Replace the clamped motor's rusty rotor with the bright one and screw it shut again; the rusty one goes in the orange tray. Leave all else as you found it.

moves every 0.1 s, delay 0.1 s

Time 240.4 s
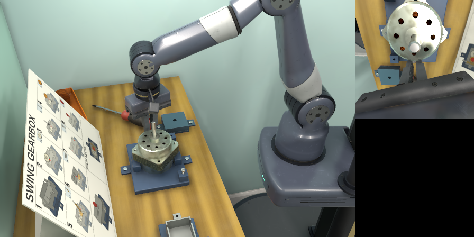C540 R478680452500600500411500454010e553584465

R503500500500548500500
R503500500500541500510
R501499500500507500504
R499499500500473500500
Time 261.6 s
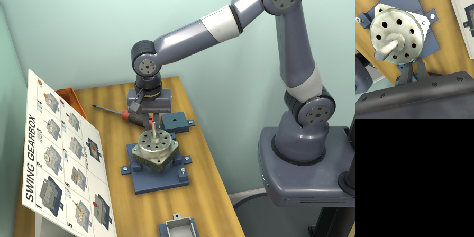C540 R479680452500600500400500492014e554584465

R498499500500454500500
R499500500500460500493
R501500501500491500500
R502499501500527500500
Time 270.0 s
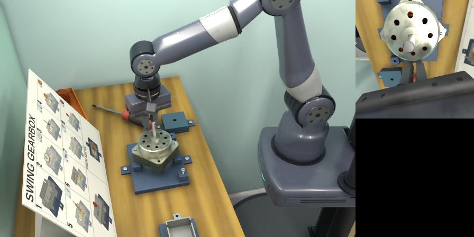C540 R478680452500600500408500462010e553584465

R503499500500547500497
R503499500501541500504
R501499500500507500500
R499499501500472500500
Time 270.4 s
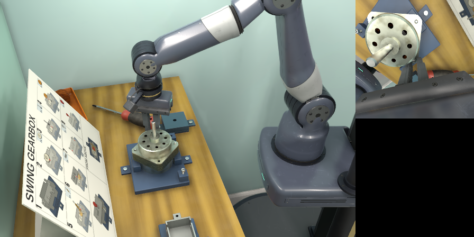C540 R479680452500600500402500521014e554584465

R498500501500456500500
R499500500500453500500
R499499500499454500500
R499499500499461500493
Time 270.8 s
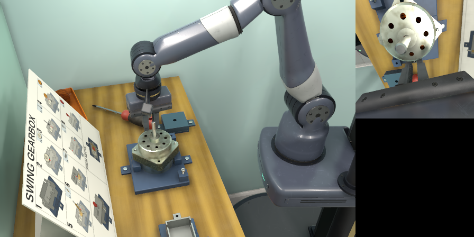C540 R478680452500600500409500458014e553584465

R500500500500493500500
R503500501501527500500
R503500501500543500500
R503500501500546500500
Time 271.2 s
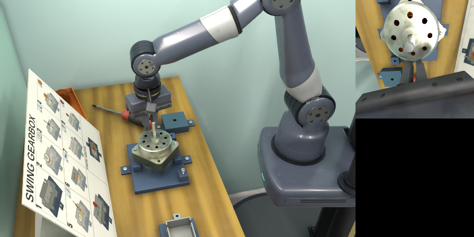C540 R478680452500600500407500462010e553584465

R503500501500547500497
R503500500500540500504
R501500500500508500500
R499499500500473500500
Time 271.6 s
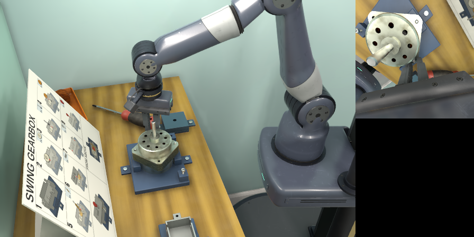C540 R479680452500600500402500520014e554584465

R498499501500457500500
R498500501500454500500
R499500500500453500500
R499499499500460500493
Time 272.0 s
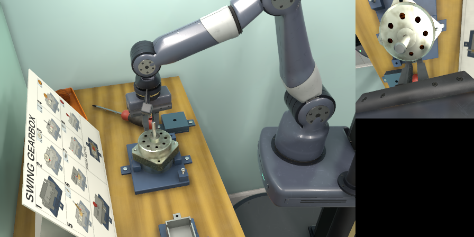C540 R478680452500600500409500459014e553584465

R500499500500492500500
R502499502500527500500
R503499502500543500500
R503499502500547500500
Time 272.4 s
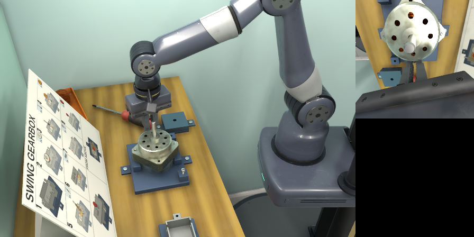C540 R478680452500600500407500462010e553584465

R503499501500546500497
R502499501500541500504
R501499501500508500500
R500500500500473500500
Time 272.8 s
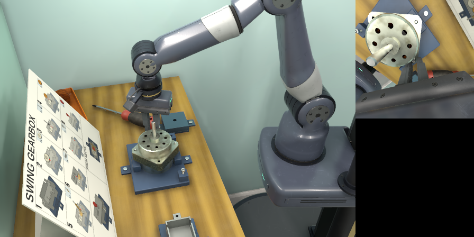C540 R479680452500600500402500520014e554584465

R499500500500456500500
R498500500500453500500
R498499500500454500500
R499499500500460500493
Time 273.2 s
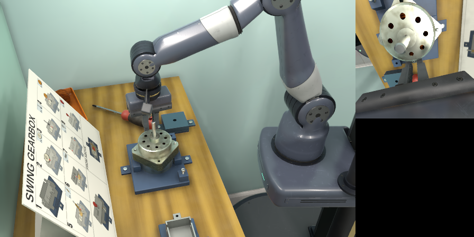C540 R478680452500600500409500458014e553584465

R501499500500493500500
R502500501500527500500
R503500501500544500500
R503500501500547500500
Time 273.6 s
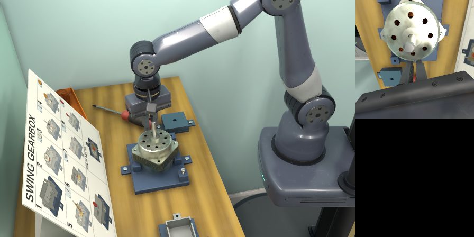C540 R478680452500600500407500462010e553584465

R503500501500546500497
R503500500500544501497
R502500500500528501497
R500499500500510500500
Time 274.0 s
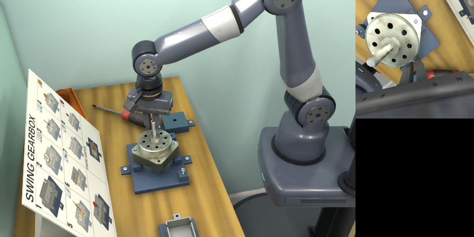C540 R479680452500600500403500526010e554583465

hold
hold
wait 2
R499499501500480500510
R498499501499461500504
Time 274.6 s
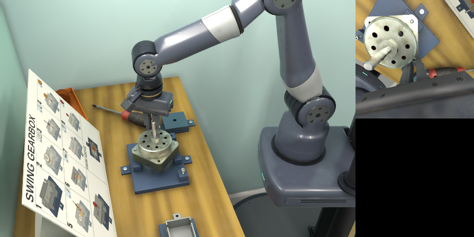C540 R479680452500600500404500529010e554584465

R498500500499453500500
R499500500500453500500
R499499500500454500500
R499499500500460500493
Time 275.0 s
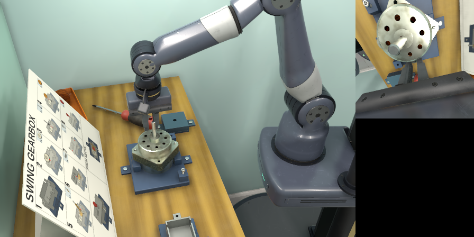C540 R478680452500600500406500467014e553584465

R500500500500492500500
R503500501500527500500
R503500502500543500500
R503500501500547500497
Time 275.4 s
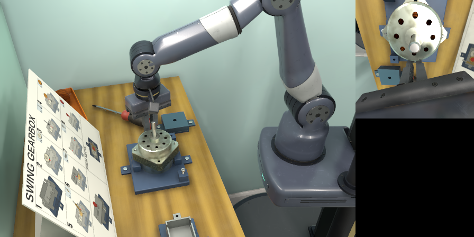C540 R478680452500600500411500454010e553584465

R503500501500546500497
R502500500500540500504
R501500500500509500500
R499500501500473500500
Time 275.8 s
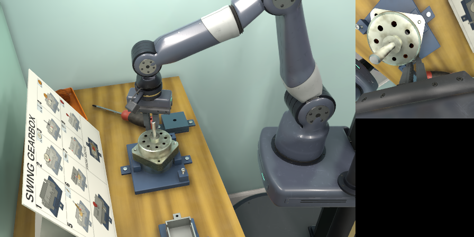C540 R479680452500600500402500519012e554584465

R499499501500456500500
R498499500500453500500
R498499499500453500500
R499500500500460500493
